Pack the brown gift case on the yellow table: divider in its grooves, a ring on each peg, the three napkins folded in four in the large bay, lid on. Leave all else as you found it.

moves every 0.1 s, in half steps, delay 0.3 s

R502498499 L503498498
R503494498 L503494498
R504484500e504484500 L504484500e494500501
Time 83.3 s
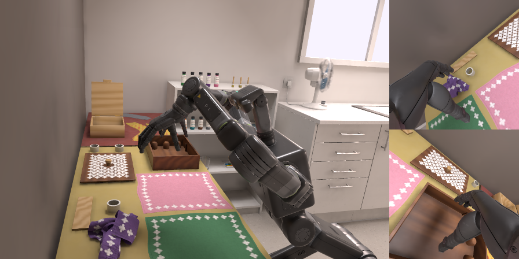C516 R484611608500600500402500481096t515488623i521606624m504606625r487607622l472604602e560577672 L479587495500600500598500519096t515512623i521394624m504394625r487393622l472396602e544569438

R506472499501500502500e509468499 L507472500501500502500e490496504
R507462500e512450497 L507462500499500503500e494484506
R506456499499500503500e514438496 L506456499e500476507
R504448500e513428494 L504448500e500468512
R502440499e512422493 L504442500e503462512
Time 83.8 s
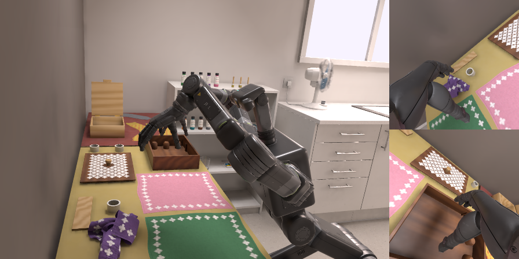C516 R484607609500600500402500481096t515488623i521606624m504606625r487607622l472604602e561572671 L479583495499600500598500519096t515512623i521394624m504394625r487393622l472396602e543568439

R502440499e511422491 L503440498e503460512
R502446499e509426492 L502448496e506462510
R503450498e510430494 L501450497e508462509
R502452499e509432495 L502454499501500502500e510460508
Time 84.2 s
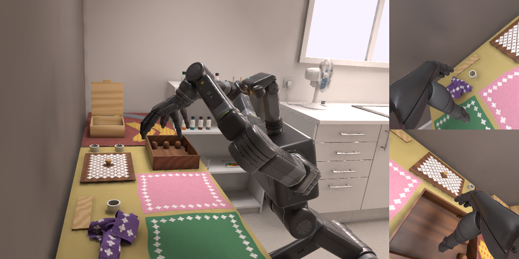C516 R485597609499600500402499481096t515488623i521606624m504606625r487607622l472604602e564558670 L480572495499600500598501519096t515512623i521394624m504394625r487393622l472396602e543560441

R502450499e507432493 L502450499e508458509
R502452499e506434494 L502454499e508460509
R501450497e506434494 L502452499e508458509
R502450499e506434494 L501452497e508458509
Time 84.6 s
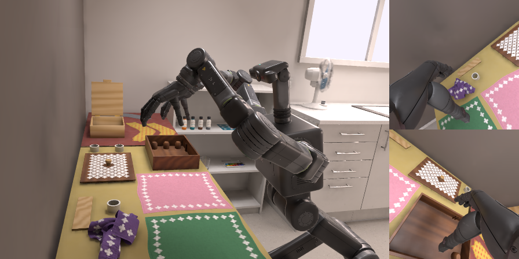C516 R485587609499600500402499481096t515488623i521606624m504606625r487607622l472604602e566544669 L480563495499600500598501519096t515512623i521394624m504394625r487393622l472396602e545552443

R502450499e505436492 L501450497e506458510
R502450499e505438492 L501452497e506458510
R501454497e503440493 L502454499e506460510
R501452497e503440493 L502454499500500500500e506458510
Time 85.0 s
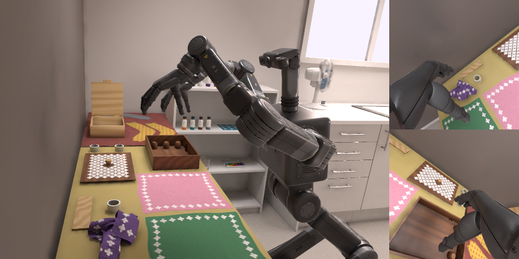C516 R485578609499600500402499481096t515488623i521606624m504606625r487607622l472604602e567531668 L480553495499600500598501519096t515512623i521394624m504394625r487393622l472396602e547544445

R503452498e503442493 L502454499e504460510
R502450499500500500500e503444493 L501452497e504460510
R501452497e501446495 L502452496e504462510
R501454497e500448496 L502456496e502464508
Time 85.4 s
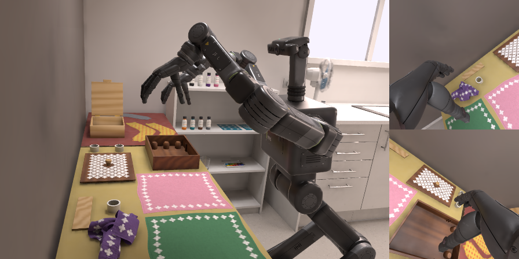C516 R485569609499600500402499481096t515488623i521606624m504606625r487607622l472604602e568519667 L480544495499600500598501519096t515512623i521394624m504394625r487393622l472396602e548536447

R501454497e501448497 L501456497500500500500e501462509
R502454499e502446496 L501456497e501462509
R502454499e501448495 L501454497e499462510
R502454499e500450496 L502454499e499464510
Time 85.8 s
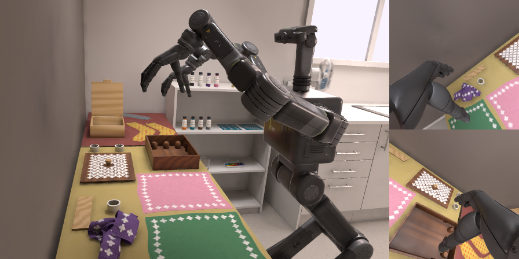C516 R485560609499600500402499481096t515488623i521606624m504606625r487607622l472604602e568509666 L480536495499600500598501519096t515512623i521394624m504394625r487393622l472396602e548528449

R501454497502500499500e498452497 L501454497500500500500e497466511
R501456497e498452497 L501458497e496470509
R501464497e497456499 L501466497e495476508
R502474499e498464501 L502476499e494484506
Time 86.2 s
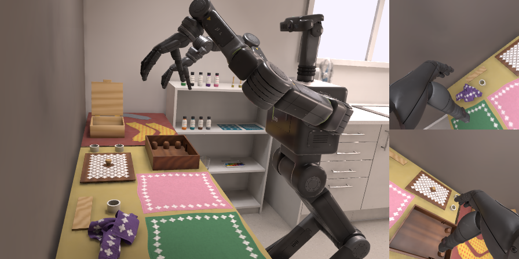C516 R484551609500600500402499481096t515488623i521606624m504606625r487607622l472604602e568499665 L479527495499600500598501519096t515512623i521394624m504394625r487393622l472396602e548521451

R503486498 L502486499e493494507
R503494498 Le493504507
hold
L503496498502500499500
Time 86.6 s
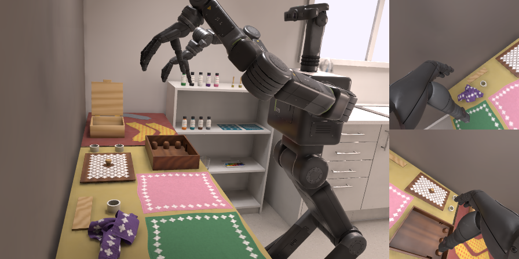C516 R484545609500600500402500481096t515488623i521606624m504606625r487607622l472604602e568492665 L479521495499600500598501519096t515512623i521394624m504394625r487393622l472396602e547518452

hold
hold
hold
Lr500501500
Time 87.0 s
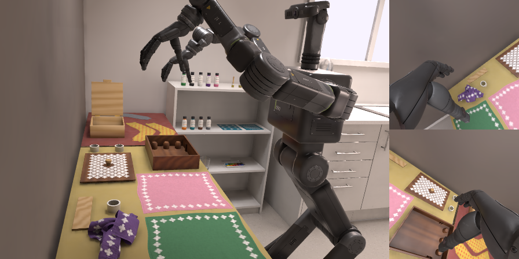C516 R484545609500600500402500481096t515488623i521606624m504606625r487607622l472604602e568492665 L479521495500600500598500519096t515512623i521394624m504394625r487393622l472396602e547519452

Li501500500m501500500r500518501l500505503
Li502500500r500547490l503533506
Li502500500m502500500r502562461l507560489
Lr503542450l507556459
Lr501516459l502527455
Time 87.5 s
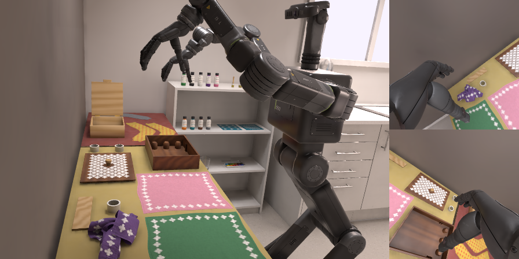C516 R484545609500600500402500481096t515488623i521606624m504606625r487607622l472604602e568492665 L479521495500600500598500519096t515512623i522395624m505394625r487406623l472400605e547519452

Lr501501482l500503473
Ll501499493
Lr500500498l501500498
Rr500499500 Ll501500498
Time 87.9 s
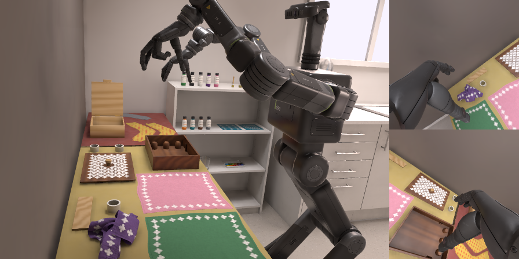C516 R484545609500600500402500481096t515488623i521606624m504606625r487607622l472604602e568492665 L479521495500600500598500519096t515512623i523394624m506394625r490460570l478462566e547519452

Ri501500500m501500500r500482501l500495503 Lr500500499l500499497
Ri502500500r501452490l503467506 Ll500500498
Ri502500500m502500500r502439461l507440489
Rr502459450l507445459
Rr501485463l502473455
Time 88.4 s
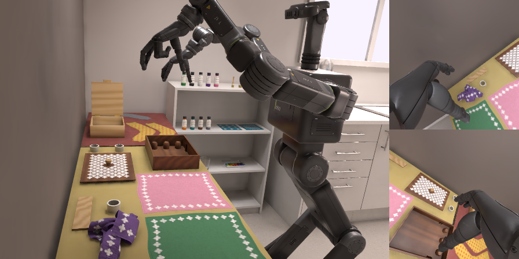C516 R484545609500600500402500481096t515488623i522605624m504606625r488593623l472600605e568492665 L479521495500600500598500519096t515512623i523394624m506394625r490460566l479461560e547519452

Rr501498482l501496471
Rl500501493
Rr500500496l501500498
Rr500500498l500500498 B507497502
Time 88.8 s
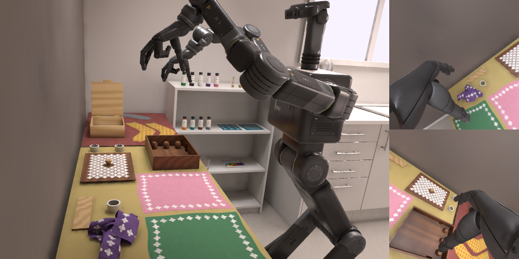C516 R484545609500600500402500481096t515488623i523606624m506606625r490541572l478538566e568492665 L479521495500600500598500519096t515512623i523394624m506394625r490460566l479461560e547519452

B519491506
B534484510
R485504502499500498500 L484504500499500498500 B545479513
B552476515
